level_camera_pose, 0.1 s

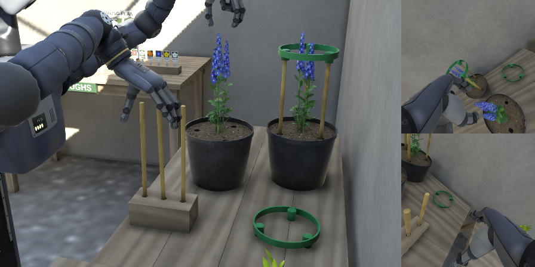R -110 331 921, 0 100 0, 98 0 -20, 96, tips 15 -12 123, 21 106 124, 4 106 125, -13 107 122, -28 104 102. L 64 177 1313, 0 100 0, -97 0 24, 53, tips 15 -13 124, 24 -79 125, 6 -82 125, -10 -40 66, -21 -39 60. Base. Camera 686, 0 37 93, 100 0 0
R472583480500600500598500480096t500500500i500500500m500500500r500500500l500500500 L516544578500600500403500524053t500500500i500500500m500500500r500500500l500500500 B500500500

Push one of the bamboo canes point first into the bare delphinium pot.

L516550566500600500404500527034t500490500i500509500m500512500
